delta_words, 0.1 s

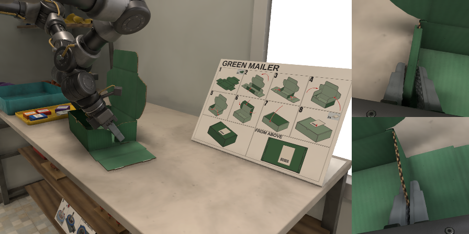R -185 324 843, 45 85 28, 52 0 -85, 2. L -311 314 1047, 38 83 41, 52 17 -84, 17. Base. Camera 354, 0 29 96, 100 0 0

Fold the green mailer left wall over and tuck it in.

R right 1 down 8 away 1 close 2 L down 3 away 4 tipnear 2 ccw 1 tipright 1 close 8 B500500500
